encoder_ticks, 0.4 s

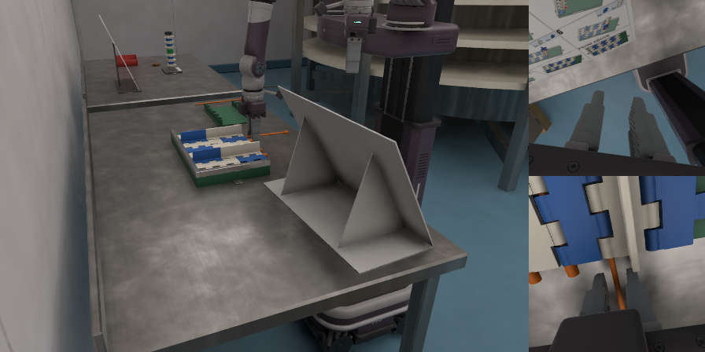R joints -20 57 43 69 0 12 20, 409 -61 39, -1 0 -100, 0 -100 0, 23. L joints 19 14 4 148 2 15 130, 270 258 311, -1 -1 -100, -49 -87 1, 30. Torso joints 911. Base. Camera 857 1133 520, -34 -83 -44, -93 38 0
1818,2691,2541,2828,2048,2185,2275,23,2262,2206,2092,3731,2070,2215,3524,30,911,0,0,2048

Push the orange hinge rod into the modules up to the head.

1727,2579,2684,2999,2041,1982,2373,23,2262,2206,2094,3730,2070,2215,3523,30,911,0,0,2048
